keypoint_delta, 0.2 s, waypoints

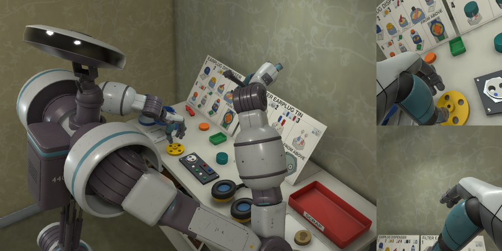R 228 632 1180, -13 55 83, 80 -43 41, 119, tips 21 -14 152, 30 130 154, 6 130 155. L -68 1115 1476, 0 100 -1, -66 -1 -75, 37, tips 22 -29 153, 33 -86 154, 9 -87 154. Camera 1193, 0 58 82, 100 0 0

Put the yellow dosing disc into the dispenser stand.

R500500500t500500500i500500500 L500501500497500496503500503t500500500i500500500m500500500
